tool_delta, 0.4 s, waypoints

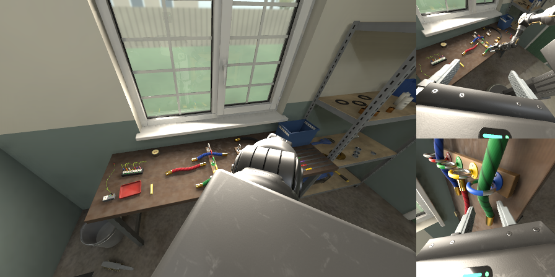R 35 774 496, -40 67 62, 42 74 -52, 50. L -461 292 117, 60 49 63, 74 -5 -67, 110. Camera 834, 0 64 77, 100 0 0

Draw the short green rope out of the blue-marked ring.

R502498542499501500500 L500500500
